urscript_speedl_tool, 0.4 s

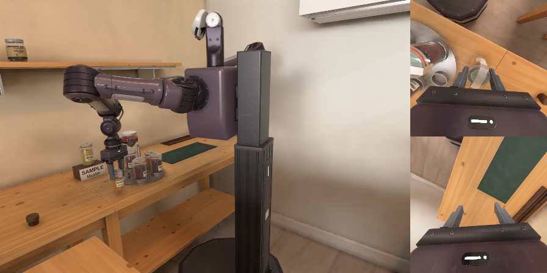R 59 259 1626, 0 100 0, -99 0 13, 73. L -384 410 989, 0 100 0, -36 0 -93, 47. Base. Camera 494, -1 25 97, 100 3 0

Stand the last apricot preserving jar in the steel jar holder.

speedl(in_tool([0.000, 0.001, 0.000, 0.00, 0.00, 0.00]), a=5) # right
rq_move(86) # right
speedl(in_tool([-0.085, -0.152, -0.061, 0.00, 0.00, 0.00]), a=5) # left
rq_move(166) # left
set_base([0.000, 0.000, 0.000])
